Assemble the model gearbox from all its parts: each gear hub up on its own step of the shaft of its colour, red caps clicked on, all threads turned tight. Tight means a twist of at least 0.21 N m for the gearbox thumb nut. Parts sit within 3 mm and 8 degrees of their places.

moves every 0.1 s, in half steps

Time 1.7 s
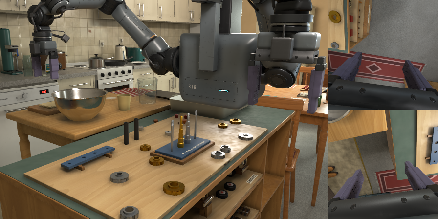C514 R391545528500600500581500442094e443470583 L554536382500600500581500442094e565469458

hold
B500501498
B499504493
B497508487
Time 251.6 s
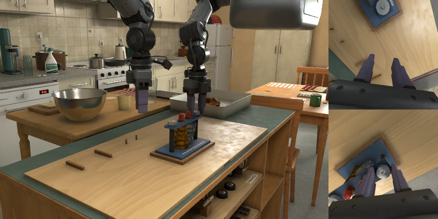C514 R532577521500600500581500559037e548469582 L483563478500600500523500403040e449453427

R500500500500398500500
R499500502500398500500
R500500500500400500500e486476487
R500500500500400500500
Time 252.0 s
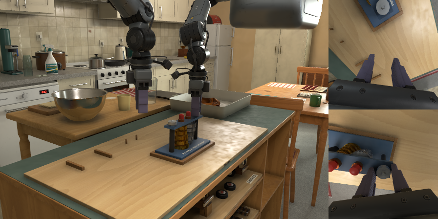C514 R532577521500600500517500599037e545464580 L483563478500600500523500403040e449452427

R500500500500400500500e497494498
R500500500500400500500
R503500499500400500500e498496499
R498498499500398500500e504506505
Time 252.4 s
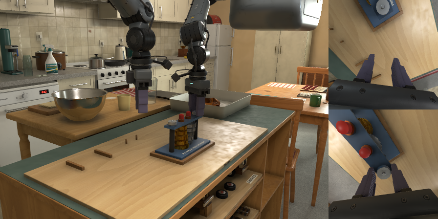C514 R532577521500600500443500582037e543462579 L483563478500600500523500403040e450453426

R500500500500398500500
R500500500500400500500e502502501
R500500500500406500479e502504504
R502500501500440500500
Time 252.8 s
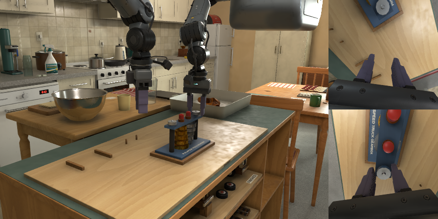C514 R532577521500600500405500530037e544463579 L483563478500600500523500403040e450453427

R499500502500478500500
hold
hold
hold
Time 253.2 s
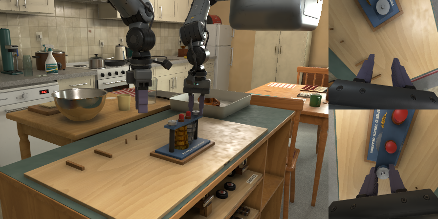C514 R532577521500600500402500521027e544463579 L483563478500600500523500403040e450453426

R501500498500498500500
hold
hold
R501500498500546500500
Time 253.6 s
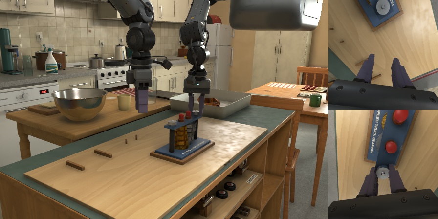C514 R532577521500600500402500520027e544463579 L483563478500600500523500403040e450453426

R501500498500592500500
R501500498500606500500
R501500498500606500500
R501500498500606500500
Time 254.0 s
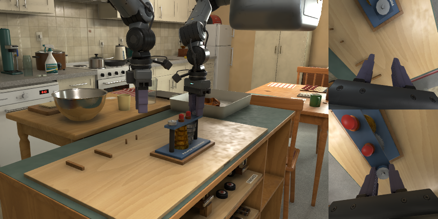C514 R532577521500600500441500581027e547468582 L483563478500600500523500403040e450453426

R501500498500608500500
R501500498500608500500e510518506
R501500498500608500500
R501500498500608500500
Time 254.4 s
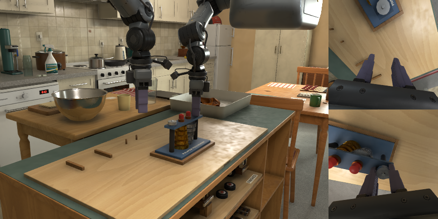C514 R532577521500600500518500598027e550473583 L483563478500600500523500403040e449453427

R501500498500608500500
R501500498500606500500
R501500498500606500500e510518503
R501500498500608500500
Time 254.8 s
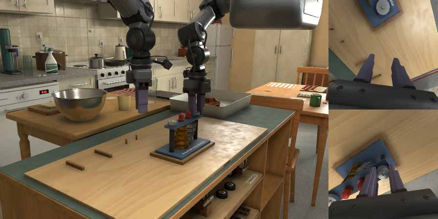C514 R532577521500600500584500555027e553478585 L483563478500600500523500403040e449453427

R501500498500608500500
R501500498500608500500e497498498
R501500498500608500500e491490495
R501500498500606500500
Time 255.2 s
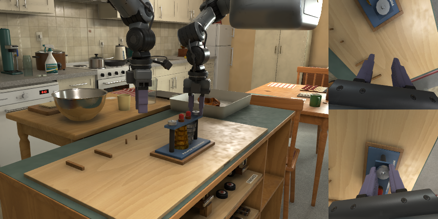C514 R532577521500600500594500466027e553479585 L483563478500600500523500403040e449453427

R501500498500606500500e500502500
R501500498500606500500e494490499
R501500498500598500500
R501500498500562500500
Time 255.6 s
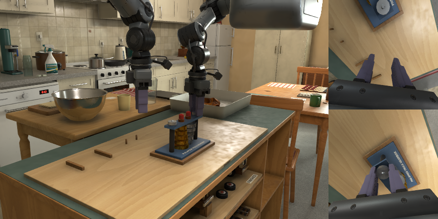C514 R532577521500600500548500412027e554480585 L483563478500600500523500403040e449453427

R501500498500524500500
hold
hold
R501500498500504500513
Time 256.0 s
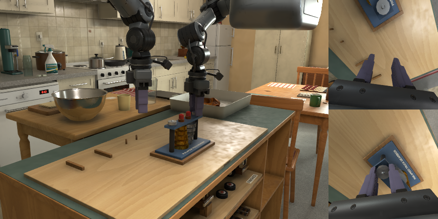C514 R531577521500600500544500410027e554480585 L483563478500600500523500403040e449453427

hold
hold
hold
hold
hold
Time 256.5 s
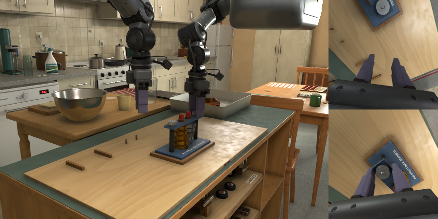C514 R532577521500600500542500409040e554480585 L483563478500600500523500403040e449453427

R499494502
R501482503e494474503
R502468513e493448508
R502458529e510448518
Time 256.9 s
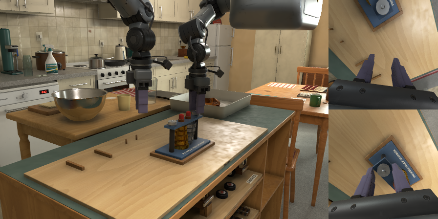C514 R532574522500600500542500409040e553475586 L483563478500600500523500403040e449453427

R503458550e538456534
R507466571e562458548
R507474583
R508480586
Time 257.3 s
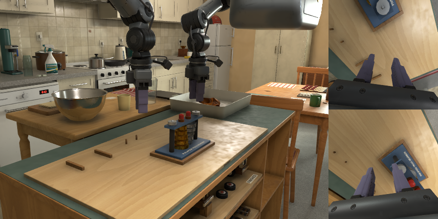C514 R533566537500600500542500409040e565466595 L483563478500600500523500403040e449453427

R507484571
R504488549
R501494526
R500498512
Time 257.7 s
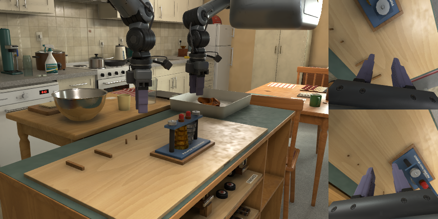C514 R534563548500600500542500409040e576463599 L483563478500600500523500403040e449453427

hold
hold
hold
hold
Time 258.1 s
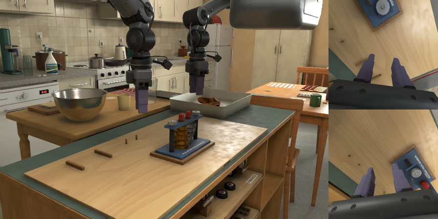C514 R534563549500600500542500409040e576462600 L483563478500600500523500403040e449453427

hold
hold
hold
hold
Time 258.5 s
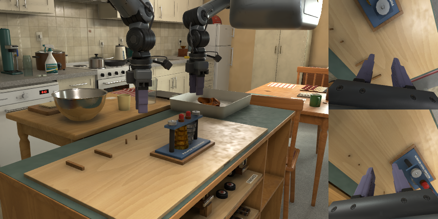C514 R534563549500600500542500409040e576462600 L483563478500600500523500403040e449453427

done
